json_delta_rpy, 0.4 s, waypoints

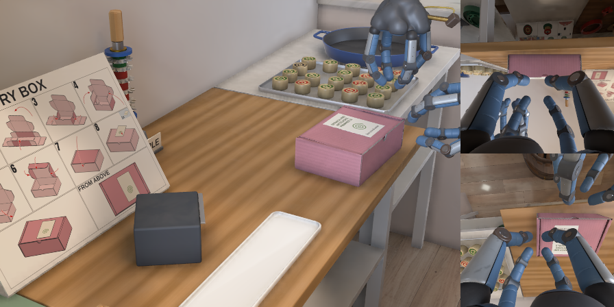R 535 -188 165, 1 1 -100, 76 65 1, 34, tips 0 -27 179, 26 0 179, 0 27 179, -27 0 179. L 435 -89 109, 88 -7 -46, -27 73 -62, 50, tips 0 35 179, 35 0 179, 0 -35 179, -34 0 179. Base. Camera 158 1192 647, 45 -78 -43, -87 -50 -1

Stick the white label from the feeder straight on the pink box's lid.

{"right": {"position": {"x": -3.1, "y": -8.9, "z": 5.3}, "rotation": {"roll": -0.3, "pitch": 0.4, "yaw": 0.0}, "grip": 0.18, "thumb": {"thumb_x": 0.0, "thumb_y": 0.6, "thumb_z": 0.1}, "index": {"index_x": 0.2, "index_y": -0.1, "index_z": 0.1}, "middle": {"middle_x": 0.3, "middle_y": -0.5, "middle_z": -0.1}, "ring": {"ring_x": 0.4, "ring_y": 0.1, "ring_z": -0.2}}, "left": {"position": {"x": 0.0, "y": 0.2, "z": -0.1}, "thumb": {"thumb_x": 0.0, "thumb_y": 0.1, "thumb_z": 0.0}, "index": {"index_x": -0.6, "index_y": -0.1, "index_z": 0.2}, "middle": {"middle_x": 0.0, "middle_y": 0.5, "middle_z": -0.3}, "ring": {"ring_x": -0.1, "ring_y": 0.0, "ring_z": 0.0}}, "base": {"forward": 0.0, "left": -0.1, "turn_left": 0.0}}
